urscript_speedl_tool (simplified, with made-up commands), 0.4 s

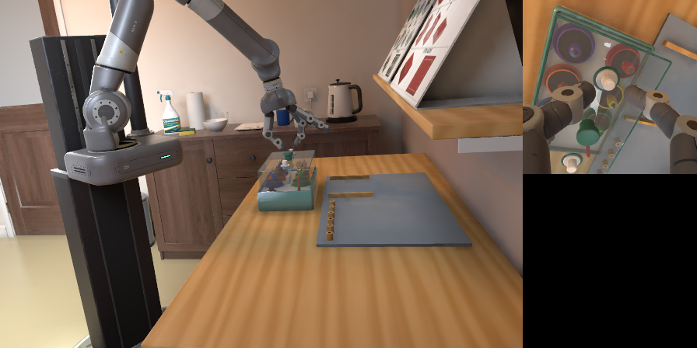R 66 259 1334, 19 98 4, 97 -20 15, 28, tips 0 -27 176, 30 121 161, 0 25 178, -30 124 157. Base. Camera 422, -2 26 97, 100 9 0

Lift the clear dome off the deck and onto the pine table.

speedl(in_tool([-0.104, -0.023, -0.050, 0.31, -0.01, -0.02]), a=5)
rq_move(182)
set_thumb([0.000, -0.006, 0.000])
set_index([0.000, -0.003, 0.002])
set_middle([0.000, 0.006, -0.001])
set_ring([0.000, 0.000, 0.000])
set_base([0.000, 0.000, 0.000])
